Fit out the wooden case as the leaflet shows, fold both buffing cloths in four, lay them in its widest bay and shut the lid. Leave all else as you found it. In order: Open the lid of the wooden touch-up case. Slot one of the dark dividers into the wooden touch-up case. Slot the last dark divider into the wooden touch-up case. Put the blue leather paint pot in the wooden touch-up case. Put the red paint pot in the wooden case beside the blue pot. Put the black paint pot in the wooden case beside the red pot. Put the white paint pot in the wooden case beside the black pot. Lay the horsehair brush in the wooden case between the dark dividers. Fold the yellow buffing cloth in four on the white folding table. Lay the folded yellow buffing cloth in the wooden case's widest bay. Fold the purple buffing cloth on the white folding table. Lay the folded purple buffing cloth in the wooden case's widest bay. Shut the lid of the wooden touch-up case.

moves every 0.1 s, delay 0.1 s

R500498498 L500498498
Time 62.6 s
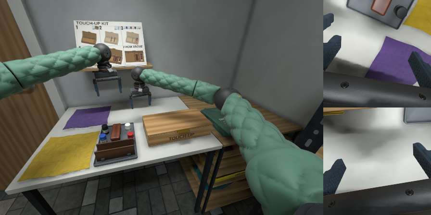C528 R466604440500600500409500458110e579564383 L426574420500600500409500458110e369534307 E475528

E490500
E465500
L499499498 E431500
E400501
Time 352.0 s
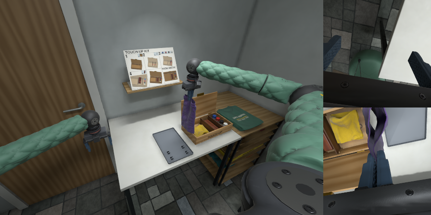C533 R548607435500600500409500458003e645562354 L409659380500600500591500542110e346594269 E465532

R524497513500501500500
R524497513
R523497512501502500500
R523496512
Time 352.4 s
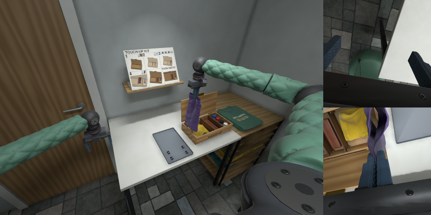C533 R558606442500600500409500459003e647561351 L409659380500600500591500542110e346594269 E465532

R523496513
R523496513500501500500
R524497513
R524498513
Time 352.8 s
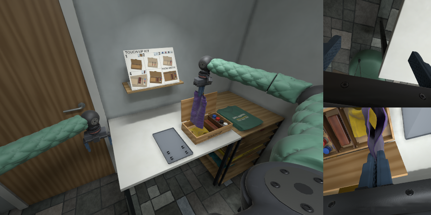C533 R568606448500600500408500461003e649560350 L408659380500600500591500542110e345594269 E465532

R524499512501501499500
R524500511501502499500
R524501510500502500500
R523503510
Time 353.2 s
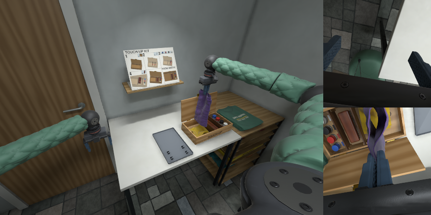C533 R579606454500600500407500462003e650560348 L408659380500600500591500542110e345594269 E465532

R522509510
R517514508
R510517504501501500500
R504517500
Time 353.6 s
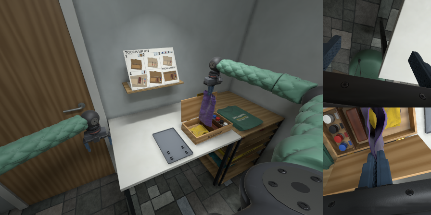C533 R588612459500600500407500463003e651560347 L408659380500600500591500542110e345594269 E465532

R502514498
R500509498
R500508498
R500509498
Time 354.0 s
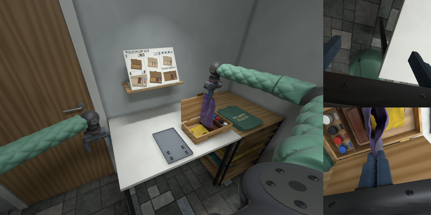C533 R589618459500600501407500464003e651560347 L408659380500600500591500542110e345594269 E465532

R498513498500500500500
R496516497
R493517495500499500500
R490515494
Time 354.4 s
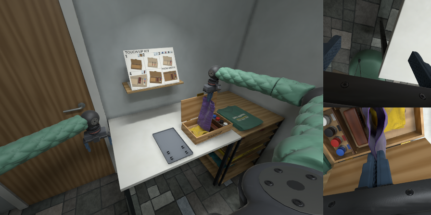C533 R588624459500600500407500464003e651561347 L408659380500600500591500542110e345594269 E465532

R487514492500499500500
R487513492500499500500
R487513492500499500500e491505511
R488514493500499500500e492505510
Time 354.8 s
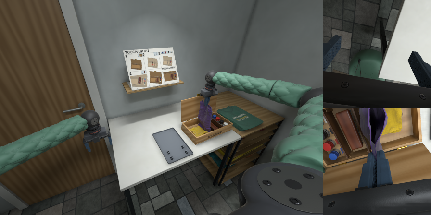C533 R583631457500600500407500462003e650562348 L408659380500600500591500542110e345594269 E465532

R488513493500499500500e492506510
R488514492500499500500
R487513492500498500500
R487514492
